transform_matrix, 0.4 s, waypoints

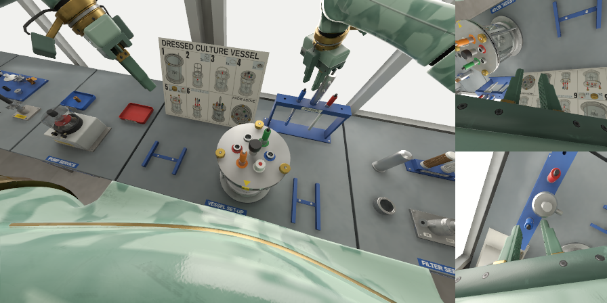R 595 -134 1065, 12 -16 -98, -78 -63 0, 32. L 374 281 1144, 0 -42 -91, 50 79 -36, 26. Base. Head 15 62. Camera 119 16 1384, 46 12 -88, 25 -97 0
right matrix: 0.616 -0.778 0.122 0.595 -0.762 -0.628 -0.157 -0.134 0.199 0.004 -0.980 1.065; gripper: 0.032
left matrix: -0.865 0.502 -0.003 0.374 0.458 0.786 -0.415 0.281 -0.206 -0.360 -0.910 1.144; gripper: 0.026
base: 0.000 0.000 0.000
head: 0.255 1.075

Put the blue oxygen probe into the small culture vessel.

right matrix: 0.615 -0.778 0.131 0.599 -0.761 -0.629 -0.160 -0.128 0.207 -0.002 -0.978 1.007
left matrix: -0.865 0.502 -0.003 0.374 0.458 0.786 -0.416 0.281 -0.206 -0.361 -0.910 1.144
head: 0.254 1.074
